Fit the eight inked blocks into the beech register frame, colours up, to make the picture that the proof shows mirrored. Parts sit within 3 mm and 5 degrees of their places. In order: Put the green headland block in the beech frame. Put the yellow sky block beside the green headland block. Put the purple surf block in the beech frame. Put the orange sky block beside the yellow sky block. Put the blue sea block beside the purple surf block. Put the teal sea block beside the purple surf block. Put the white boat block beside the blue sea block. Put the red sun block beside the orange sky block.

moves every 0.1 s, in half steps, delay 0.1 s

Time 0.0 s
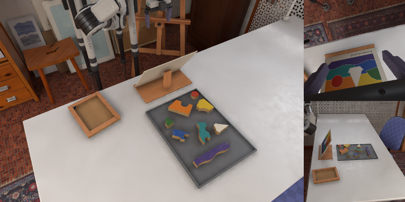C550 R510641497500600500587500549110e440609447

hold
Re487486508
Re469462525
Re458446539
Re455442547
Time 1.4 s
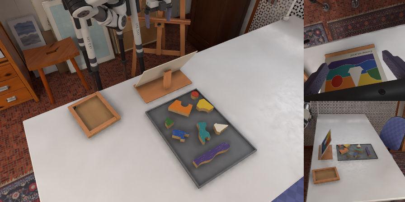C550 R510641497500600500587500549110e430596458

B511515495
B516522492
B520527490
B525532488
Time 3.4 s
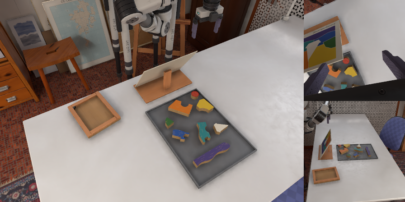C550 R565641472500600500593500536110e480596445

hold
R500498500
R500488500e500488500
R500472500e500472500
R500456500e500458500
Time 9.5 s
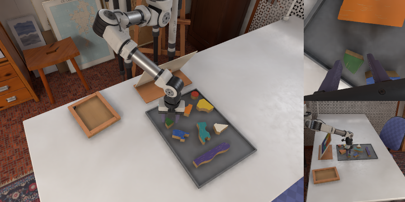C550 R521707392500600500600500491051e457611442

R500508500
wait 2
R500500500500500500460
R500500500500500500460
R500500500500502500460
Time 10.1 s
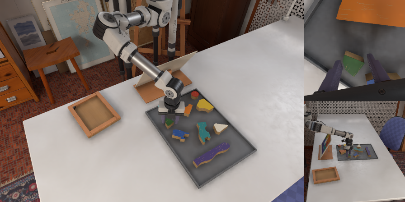C550 R521708392500600500600500491051e457612441

hold
R500500500500500500460
R500500500500500500490
R500500500500500500490
R500500500500500500490
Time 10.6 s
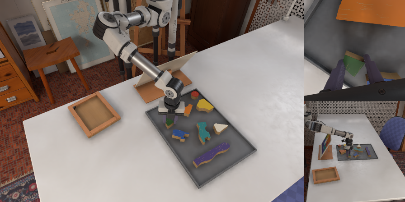C550 R521708392500600500600500491038e457612441

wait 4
R500480500
R497460501500502500500
R478446500500514500500e478476526
R454448501501528498500e459494538
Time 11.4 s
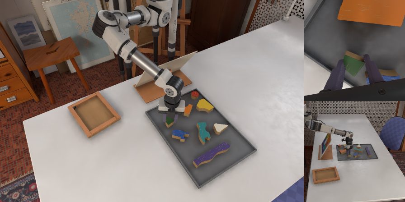C550 R521703392500600500599500490038e455609444

R421464501501548498500e445498552
R396482502500562500500
R382494502500568500500e441502565
R379498503500570500500e440518566
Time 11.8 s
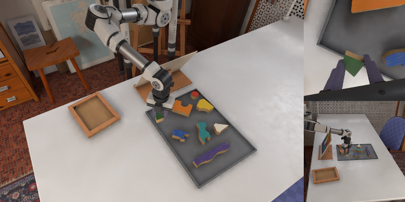C550 R504696392500600500590500456038e444608456

R379502503500570500500e450514563
R379502503501570503500e462500559
R379500503502570501500
R379500503500570500500
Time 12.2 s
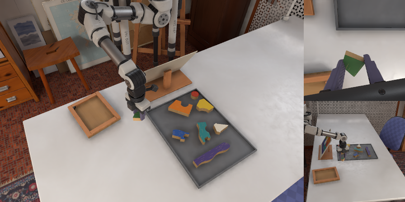C550 R479696393500600500557500418038e435609468

R379500503500570500500
R382502502501570503500
R394506503501570503500
R411510502499566502500
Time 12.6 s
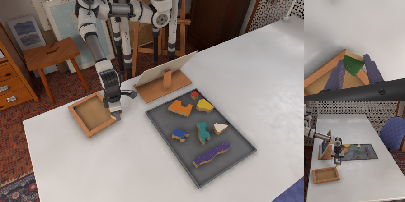C550 R455697394500600500511500401038e431609476

R432514501500556500500
R452514500500540500500
R476510501500522500500
hold
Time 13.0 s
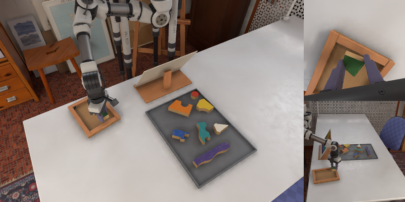C550 R442699395500600500476500403038e430611478

R500500500
hold
R501502498
R501512498
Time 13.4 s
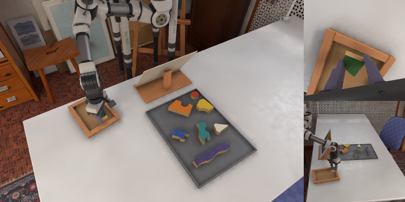C550 R442699395500600500474500403038e430611478

R501520498
R499520497
R499512497
R500508500
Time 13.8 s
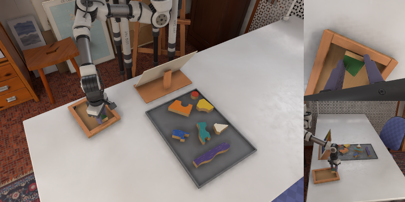C550 R442703394500600500474500403038e430613477

R500508500
R500510500
R501510498
R501510498
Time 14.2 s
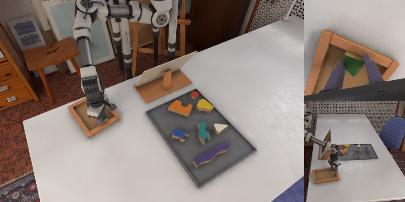C550 R442705394500600500474500403038e430614477

R501510498
hold
hold
hold
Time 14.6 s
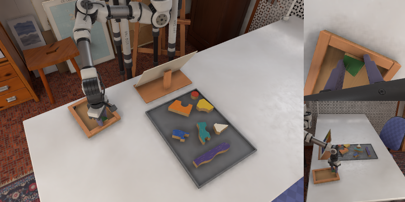C550 R442706394500600500474500403038e429614477

R501500498498500499510
R501500498498500499507
hold
hold
hold
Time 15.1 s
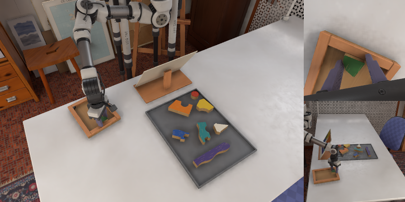C550 R442706394501600499474500403045e429614477

hold
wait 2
R502478501500510500500
R509458501500520500500
R531444501500532500500
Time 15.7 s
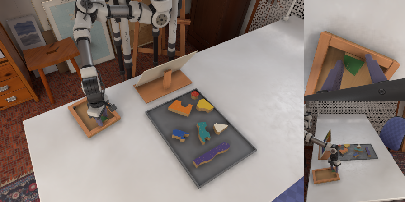C550 R443702394501600499468500405045e430612477

R560450503502540501540e511468498
R595464504503546499540e505492492
R617480507500548500540e511494479
R629494507500548500540e512504470
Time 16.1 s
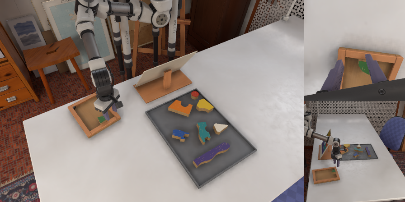C550 R460694395501600500441500419052e432608476

R632498507500546500539e517508459
R632500509501546498500
R631500511500546500500e534492444
R630500513500548500500e533508442
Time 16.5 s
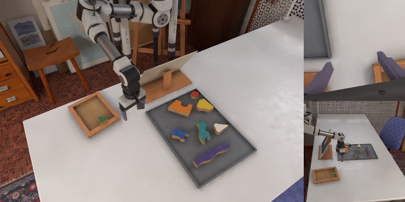C550 R487694396500600500418500442091e437607466

R631500515500548500500e537512438
R628500519501548498500e545502438
R630498524500546500500e556488436
R627500528500546500500e563490436
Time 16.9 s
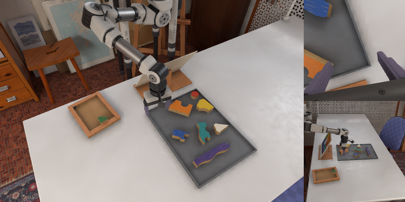C550 R513694400500600500404500472091e446608453

R628500530500546500500e562516433
R626500534501548498500e563524436
R626500537501548498500e574512438
R626500537500548500500e590498439
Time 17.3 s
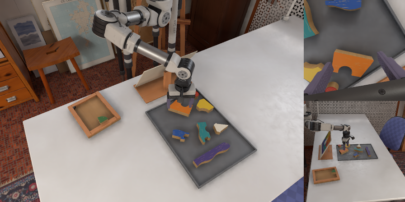C550 R539694406500600500400500505091e460610440

R624502537500546500500e595492445
R608508532500546500500e590498453
R590514527500546500500
R568520520500538500500
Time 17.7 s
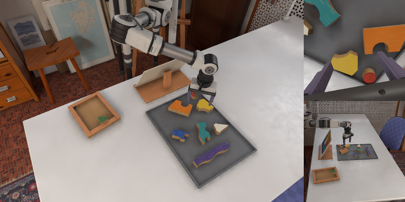C550 R562695412500600500407500537091e478609430

R546522513498528499500
R524516506499516497500
hold
hold
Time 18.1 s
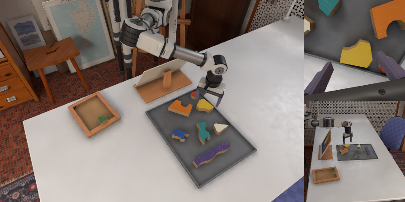C550 R568699414500600500413500549091e484611427

hold
hold
R501520506
R503538509
R503542507
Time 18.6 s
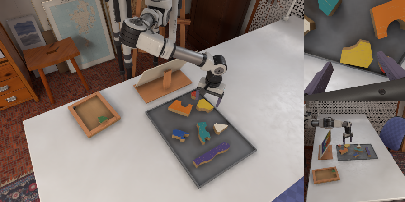C550 R568701415500600500413500549091e485613426

R501532503
R500522500
R500514500
R500508500
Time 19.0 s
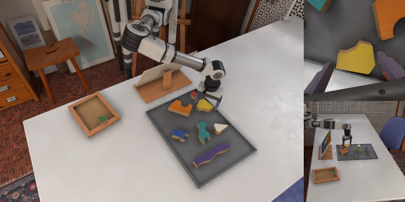C550 R569707415501600500413501549091e485615425

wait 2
R500500500500500500460
R500500500500500500460
R500500500500500500460
hold
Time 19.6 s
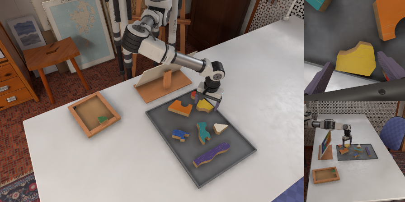C550 R568708415501600500413501549091e485616425

hold
R500500500500500500460
R500500500500500500490
R500500500500500500490
R500500500500500500490
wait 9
R500478500
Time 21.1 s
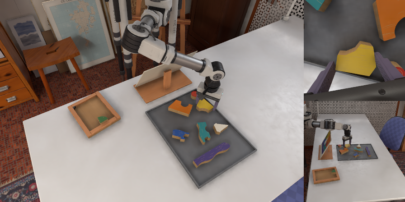C550 R568708415501600500413501549078e485616425

R497456498
R477444492
R452446483
R417462470
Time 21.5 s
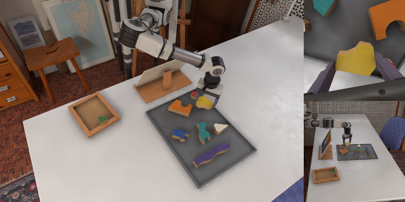C550 R564698414501600500413501549078e480610429

R392480461
R379494459
R377500458
R377502458501498503500
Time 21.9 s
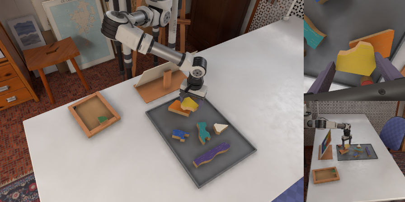C550 R541696406501600500413501549078e462608439

R376500460
R374500466500498500500e428508560
R372500474e429510566
R372500481e438506567
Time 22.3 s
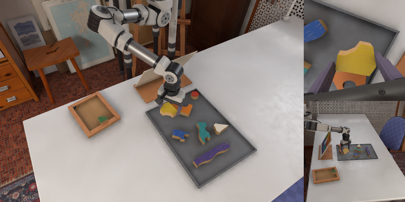C550 R515696399501600500412501548078e447609452

R372500488e444502568
R371500497e446504572
R369500503499498502500
R370500509
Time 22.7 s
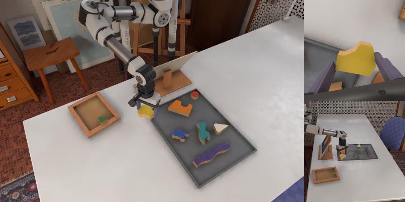C550 R488696399501600500412501547078e436610467

R371500514
R372502517
R375502517500498500500
R388506515
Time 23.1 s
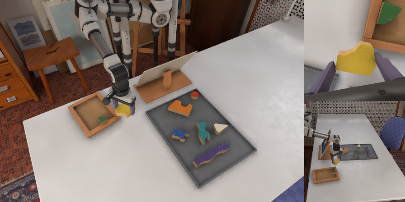C550 R462696402500600499411501546078e429611481

R403508513
R429514511502500501500
R450514508
R473510504
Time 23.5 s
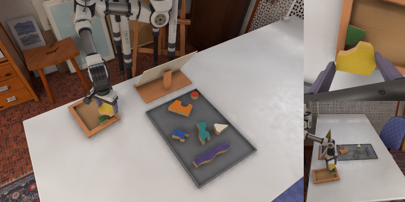C550 R446698405500600500411500546078e426613488

hold
hold
hold
R501504498
R502506497498500499500
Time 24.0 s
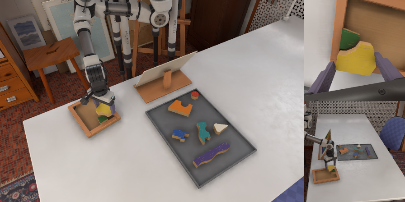C550 R445699405500600500411500546078e426613488

R502506497
R501506498
R500508500
R500510500
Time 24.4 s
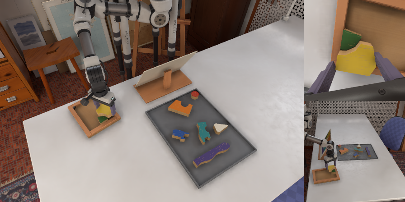C550 R445700404501600499411501546078e426614488

R500512500
R500516500
R500518500
R502518501
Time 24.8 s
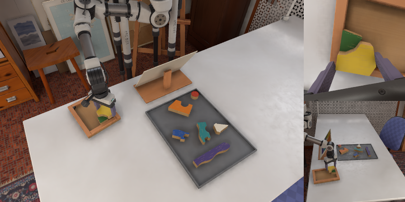C550 R445703404501600499411501546078e425616487

R503516499
R503512499
hold
hold
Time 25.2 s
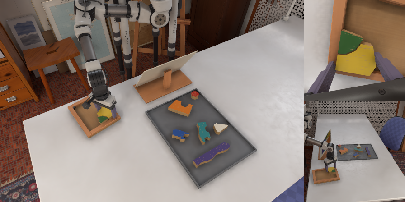C550 R445706404500600500411500546078e425617487

R503502499
hold
R503502499501500498510
R503502499501500498507
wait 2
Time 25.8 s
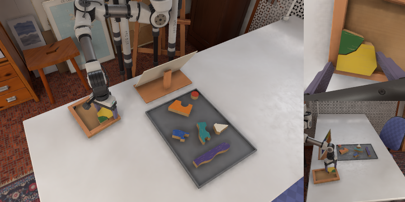C550 R446706404501600500411501545088e425617486

hold
hold
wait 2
R500478500500502500500
R505456496500506500500
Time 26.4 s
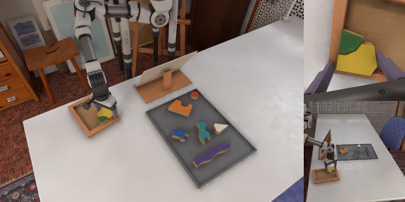C550 R446706404501600500411501546085e425617487

R528444487499510502500
R557448475500514500460
R588464459500514500460
R609480449500516500460
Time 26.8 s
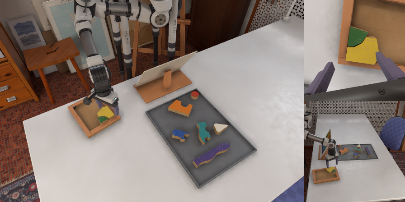C550 R453695401501600500415501553085e429611481

R620494447500516500500
R621498445500514500500
R621500445500514500471
R621500445500514500500
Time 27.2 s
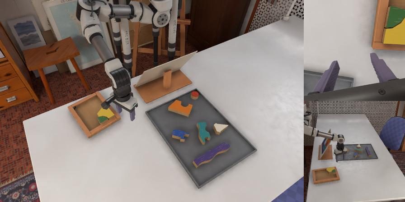C550 R477694389500600500421500561050e438610463

R621500445500516500500
R621500445500516500500e569516416
R621500445498514499500
R621500445498514499500
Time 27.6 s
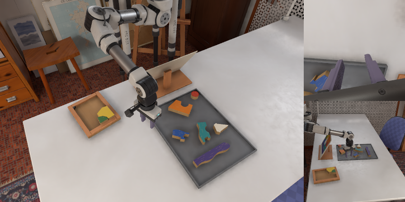C550 R502694378500600500428500570042e452612445

R621500445500514500500
R621500445500516500500
R622500443499516502500
R621500445497516501500
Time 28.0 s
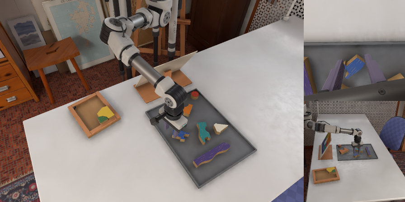C550 R527694366500600501436500577042e472616431

R621502445498514499500
R619502446498514499500
R605508451499514502500
R589514458499514502500
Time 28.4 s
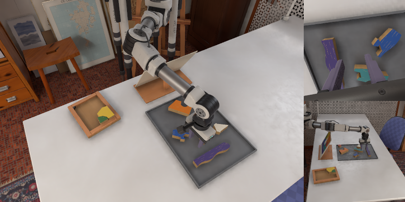C550 R551694355500600501444500583042e496621422

R565522470498512499500
R543522478498508499500
R519516489
R508506495497502501500
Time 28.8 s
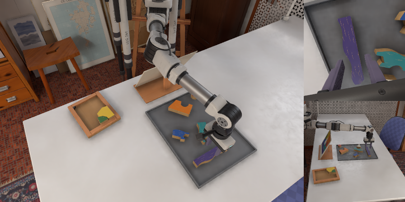C550 R563698349500600501451499587042e510627420

hold
hold
hold
hold
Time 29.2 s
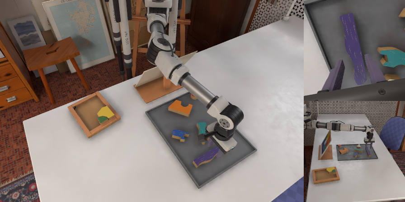C550 R564699349500600500451500587042e509627420

R498498499
hold
R499500497
hold
R500500500
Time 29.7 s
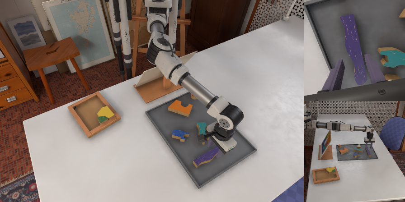C550 R563699349500600500451500587042e509627420

hold
R501510503
R505528508
R505540510
R503538507
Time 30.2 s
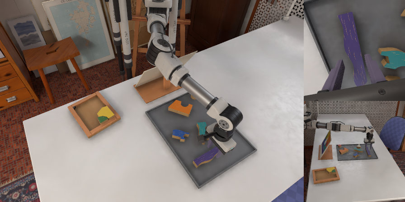C550 R564703350500600500451500587042e509629420

R500530500
R500520500
R500512500
hold
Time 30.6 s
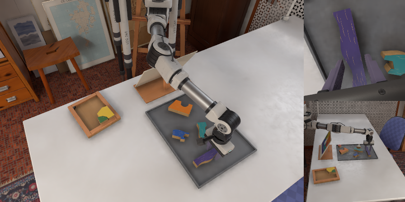C550 R564708350500600500451500587042e509631420

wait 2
R500500500501500498460
R500500500501500498460
R500500500500500500460
hold
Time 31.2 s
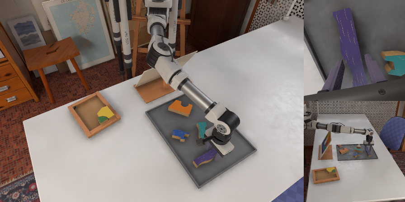C550 R564708350501600500451500587037e509631420

R500500500500500500469
hold
hold
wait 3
R500478500
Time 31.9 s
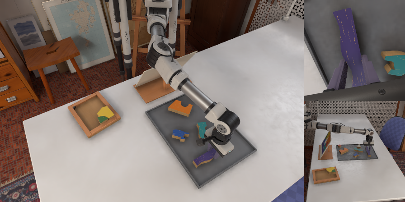C550 R564708350501600500451500587030e509631420

R496456502
R476442508500492500500
R449446517500484500500
R413462527500472500500
